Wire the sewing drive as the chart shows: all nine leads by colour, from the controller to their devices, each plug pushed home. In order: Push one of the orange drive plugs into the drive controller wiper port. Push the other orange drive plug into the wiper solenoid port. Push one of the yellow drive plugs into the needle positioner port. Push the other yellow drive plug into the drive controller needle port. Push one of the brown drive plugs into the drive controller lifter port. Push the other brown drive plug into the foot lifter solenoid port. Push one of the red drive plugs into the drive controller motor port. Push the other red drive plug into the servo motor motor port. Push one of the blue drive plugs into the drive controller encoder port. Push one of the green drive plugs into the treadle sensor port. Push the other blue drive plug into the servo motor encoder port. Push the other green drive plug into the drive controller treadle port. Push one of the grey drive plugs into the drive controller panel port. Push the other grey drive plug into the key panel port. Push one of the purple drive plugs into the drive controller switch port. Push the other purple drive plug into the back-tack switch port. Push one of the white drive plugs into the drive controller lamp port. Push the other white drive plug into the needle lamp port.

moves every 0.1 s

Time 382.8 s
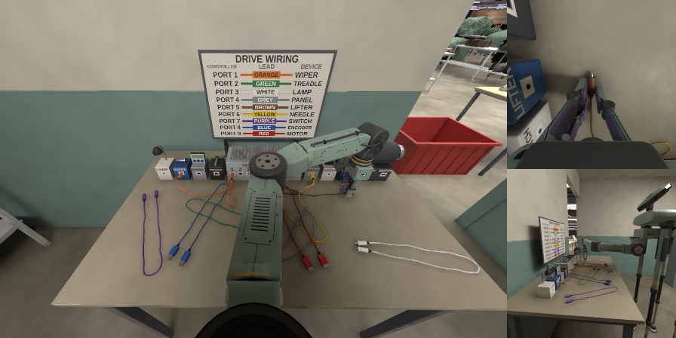C540 R594631373504600498502498400013e509577337 E500540

hold
hold
hold
R500491500501499501500
R500482498501499502500
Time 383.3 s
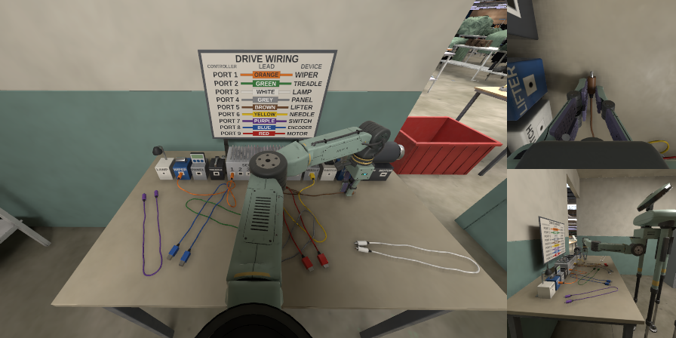C540 R594629373503600499503499400013e509577337 E500540

R500470491501498503500
R501464484500494503500e502478497
R503465481500483501500
R504473484500472500500
R505483492500464500500
